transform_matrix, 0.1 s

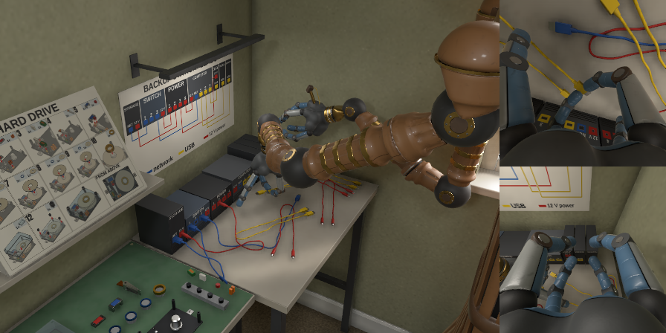R 751 -309 248, 91 -1 -40, -29 -70 -65, 42, tips 0 -31 179, 31 0 179, 0 31 179, -31 0 179. L 723 -142 40, -1 -7 -100, -90 45 -2, 10, tips 0 15 162, 121 0 175, 0 -15 161, -136 0 166. Base. Camera -11 1209 1011, 45 -74 -49, -85 -52 0
right matrix: 0.281 -0.291 0.915 0.751 -0.710 -0.704 -0.006 -0.309 0.645 -0.648 -0.405 0.248; gripper: 0.042; thumb: 0.000 -0.031 0.179; index: 0.031 0.000 0.179; middle: 0.000 0.031 0.179; ring: -0.031 0.000 0.179
left matrix: -0.446 -0.895 -0.011 0.723 -0.892 0.445 -0.072 -0.142 0.069 -0.022 -0.997 0.040; gripper: 0.010; thumb: 0.000 0.015 0.162; index: 0.121 0.000 0.175; middle: 0.000 -0.015 0.161; ring: -0.136 0.000 0.166
base: 0.000 0.000 0.000

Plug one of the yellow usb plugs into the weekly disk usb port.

right matrix: 0.295 -0.294 0.909 0.748 -0.742 -0.670 0.024 -0.300 0.602 -0.682 -0.416 0.243; gripper: 0.043; middle: 0.000 0.032 0.179
left matrix: -0.577 -0.816 0.037 0.712 -0.812 0.569 -0.126 -0.122 0.082 -0.103 -0.991 0.054; gripper: 0.000; thumb: 0.000 0.001 0.151; index: 0.119 0.000 0.176; middle: 0.000 0.005 0.145; ring: -0.128 0.000 0.171
